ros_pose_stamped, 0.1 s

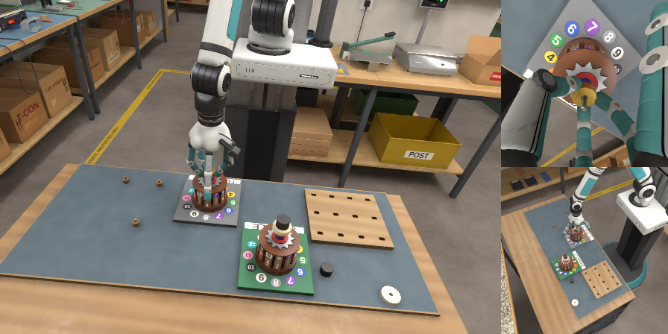R 466 -123 130, 0 0 -100, -20 -98 0, 23, tips 0 -20 146, 100 -32 140, 12 15 146, -12 15 146, -90 -29 145. Base. Camera 1102 -19 639, -80 0 -60, -6 99 8
pose: {position: {x: 0.4657, y: -0.1230, z: 0.1297}, orientation: {x: 0.995, y: -0.101, z: 0.000, w: 0.001}}
gripper: {position: 0.0231}
thumb: {thumb_x: 0.0000, thumb_y: -0.0196, thumb_z: 0.1461}
index: {index_x: 0.0997, index_y: -0.0320, index_z: 0.1403}
middle: {middle_x: 0.0120, middle_y: 0.0150, middle_z: 0.1462}
ring: {ring_x: -0.0123, ring_y: 0.0155, ring_z: 0.1465}
little: {little_x: -0.0897, little_y: -0.0294, little_z: 0.1446}
base: {forward: 0.0000, left: 0.0000, turn_left: 0.000}

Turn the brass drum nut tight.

pose: {position: {x: 0.4655, y: -0.1232, z: 0.1300}, orientation: {x: 0.945, y: -0.326, z: -0.001, w: -0.003}}
gripper: {position: 0.0081}
thumb: {thumb_x: 0.0000, thumb_y: -0.0079, thumb_z: 0.1402}
index: {index_x: 0.1004, index_y: -0.0327, index_z: 0.1399}
middle: {middle_x: 0.0021, middle_y: 0.0081, middle_z: 0.1403}
ring: {ring_x: -0.0055, ring_y: 0.0072, ring_z: 0.1414}
little: {little_x: -0.0895, little_y: -0.0294, little_z: 0.1447}
base: {forward: 0.0000, left: 0.0001, turn_left: 0.000}
